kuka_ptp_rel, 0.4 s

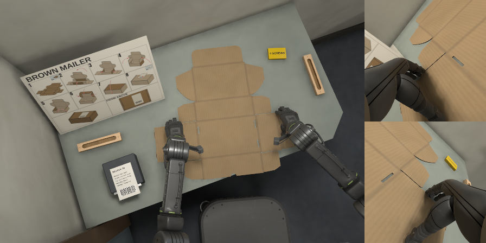R joints 19 17 -43 86 4 -65 43, 502 -91 767, -9 -1 -100, 100 2 -9, 81, tips 13 -10 103, 18 89 104, 5 90 106, -11 90 102, -24 88 86. L joints 5 28 -13 89 20 -57 15, 493 297 767, -9 0 -100, -100 -3 9, 81, tips 13 10 103, 18 -90 104, 3 -90 106, -11 -90 102, -24 -88 86. Torso joints 800. Base. Camera 295 308 2092, 18 -2 -98, -8 -100 1

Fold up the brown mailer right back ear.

R: PTP_REL {A1 -1.75, A2 5.56, A3 -0.17, A4 4.09, A5 5.50, A6 2.90, A7 -5.78}
R: SET_middle({middle_x -0.4, middle_y -1.2, middle_z -1.0})
L: PTP_REL {A1 -10.50, A2 -2.98, A3 1.99, A4 11.88, A5 -9.65, A6 -3.70, A7 9.49}
